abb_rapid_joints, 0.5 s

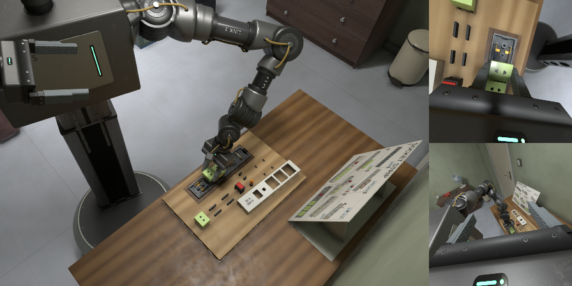R joints 103 32 -48 143 -50 -1 -37, 310 23 692, 7 95 -29, 99 -10 -8, 110. L joints 60 68 -117 119 -23 -20 -133, 303 325 80, 10 -36 -93, -96 -29 1, 43. Torso joints 886. Camera 862 21 1157, -51 29 -81, 45 89 3
T_ROB_R: MoveAbsJ [102.7,32.1,-47.8,142.8,-49.9,-0.7,-37.4], vmax, fine, tool0;
T_ROB_R: g_MoveTo 110.0;
T_ROB_L: MoveAbsJ [60.2,67.6,-117.3,118.8,-23.4,-19.7,-132.7], vmax, fine, tool0;
T_ROB_L: g_MoveTo 42.8;
Set_torso [885.5];

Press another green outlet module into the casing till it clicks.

T_ROB_L: MoveAbsJ [59.7,67.2,-117.3,117.9,-22.9,-19.3,-133.1], vmax, fine, tool0;
T_ROB_L: g_MoveTo 33.4;
